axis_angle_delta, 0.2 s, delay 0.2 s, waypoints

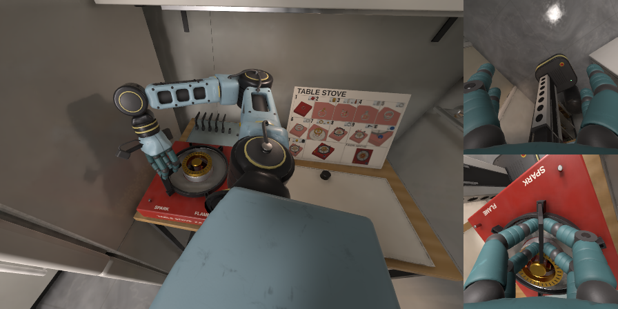R 337 -304 999, -21 19 -96, 89 -37 -27, 0, tips 19 -8 130, 19 8 131, -19 9 130, -19 -8 130. L 156 459 1133, -5 7 -100, 83 -55 -8, 112, tips 19 66 131, 19 -66 131, -19 -66 131, -19 66 131. Base. Head -75 48. Camera 72 -76 1395, 17 -65 -74, -97 -26 0

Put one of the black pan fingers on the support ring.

right position: -1.0 0.8 -0.2; rotation: -0.70 -0.71 -0.02 12.5; thumb: 0.0 1.4 -0.7; index: 0.0 -2.3 -1.3; middle: 0.0 -2.2 -1.2; ring: 0.0 2.2 -1.2
left position: -0.1 -0.1 0.0; rotation: 0.00 -1.00 0.03 0.1
base: 0.0 0.0 0.0
head: 0.1 0.0
